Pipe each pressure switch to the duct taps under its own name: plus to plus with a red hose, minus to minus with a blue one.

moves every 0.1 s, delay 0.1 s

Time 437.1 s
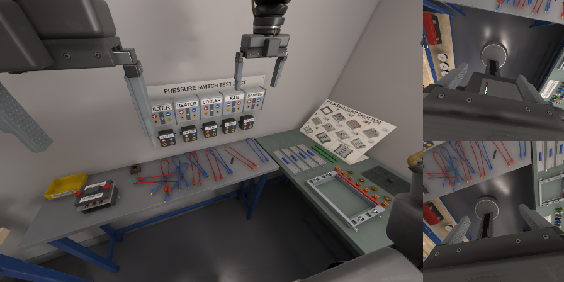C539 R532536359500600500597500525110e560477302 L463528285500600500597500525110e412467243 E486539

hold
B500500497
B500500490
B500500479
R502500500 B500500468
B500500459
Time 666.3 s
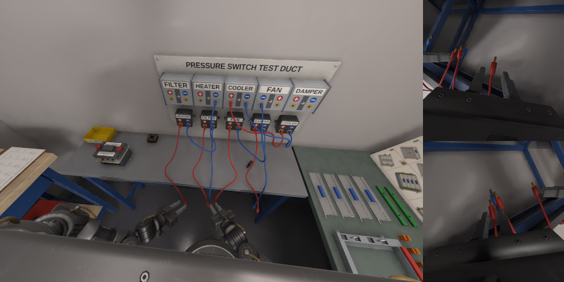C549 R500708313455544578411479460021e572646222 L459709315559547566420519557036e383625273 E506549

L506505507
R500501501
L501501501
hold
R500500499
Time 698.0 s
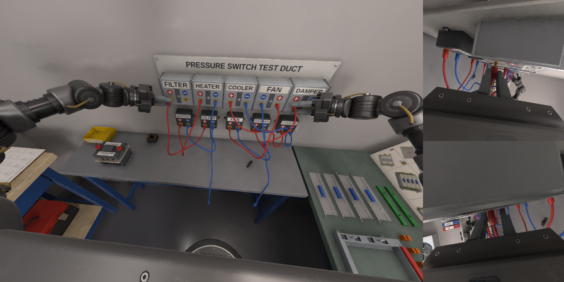C549 R586592378423538552542591496028e639577280 L453591388586538535542409496012e364555305 E506549

L501499508
hold
hold
hold
hold
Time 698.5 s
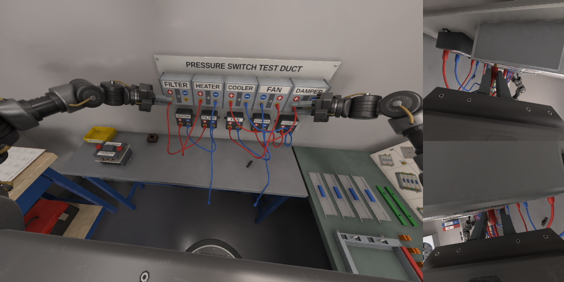C549 R586592378423537552542591496028e640577280 L453591389586538535542409496012e365555307 E506549

L501499510
L502499515
L502499520
L503500526
L503500528
L503500526
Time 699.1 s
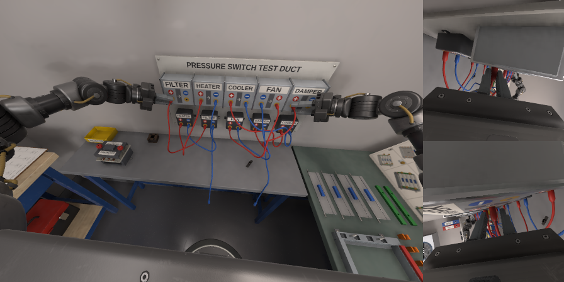C549 R586591378423537552542591496028e640577282 L454591392586539532542409496012e368555312 E506549

R502505507
L503500524
L502500517
L502500509
L501500503
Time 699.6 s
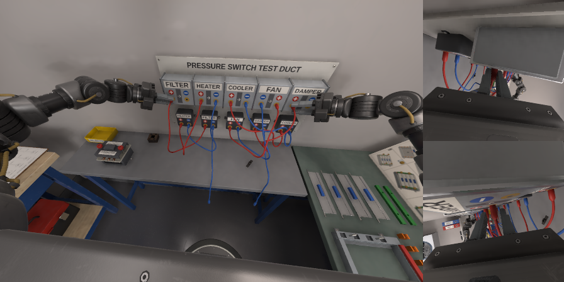C549 R586591378423537552542591497028e640577282 L454591393586539532542409496012e369555312 E506549

L501499499
R500501502 L501499498
R499500501 L500499499
hold
hold
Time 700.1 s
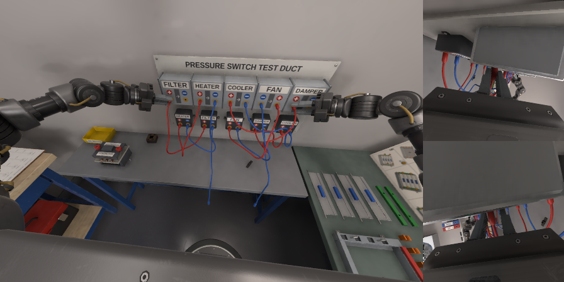C549 R586592378423538552542591496028e639577279 L453591390585538535542409496012e365556306 E506549

L500499498500500500516
L500499498
hold
hold
hold
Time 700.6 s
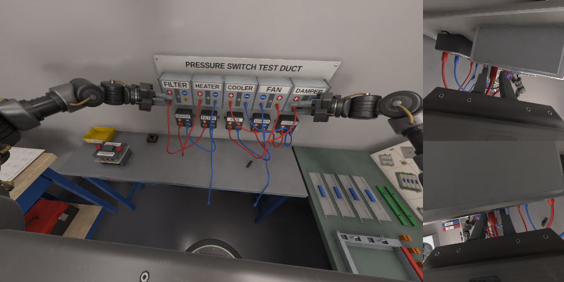C549 R586592378423537552542591496028e639577280 L453591389585538535542409496028e365555307 E506549

R500500500
R503499498 L498499499
R508496494 L493496496
R513492484501499499500 L485492487502500500500
R518488472502499498500 L478487474505501502500
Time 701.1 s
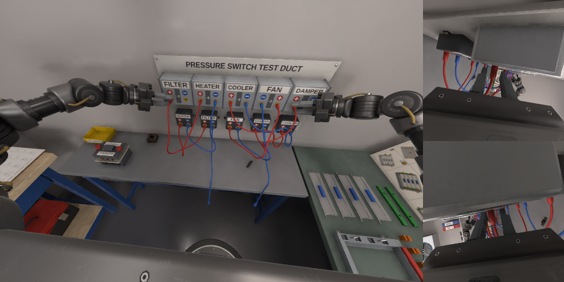C549 R587591377423538552542591496028e640576278 L452590389585538535542409496028e364555305 E506549

R516487462510497492500 L477486463514505507500e473488466
R510487456523494482500 L484487457528510514500
R503491456532490474500e524490447 L494492456538514520500
R498495458535488470500e522483446 L501496458542516523500
R494499462535487468500e517482452 L505500464543516524500
